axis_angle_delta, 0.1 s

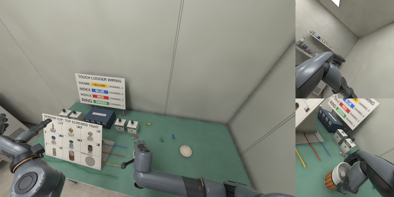R 415 6 103, 0 0 -100, 100 6 0, 58, tips 16 9 124, 27 83 124, 6 83 125, -13 42 57. L 429 387 469, 99 12 -3, 10 -92 -38, 96, tips 17 13 122, 29 -106 123, 6 -107 125, -18 -107 121. Base. Camera 134 -11 778, 75 -10 -65, -13 -99 0

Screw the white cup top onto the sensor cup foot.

right position: 0.0 -0.1 -0.1; rotation: -0.02 -0.02 -1.00 24.0; gripper: 4.3; thumb: 0.1 2.1 -0.2; index: -0.1 -1.1 -0.1; middle: 0.0 -1.0 -0.2; ring: 0.0 -0.1 0.0
left position: 0.0 0.0 0.0
base: 0.0 0.0 0.0
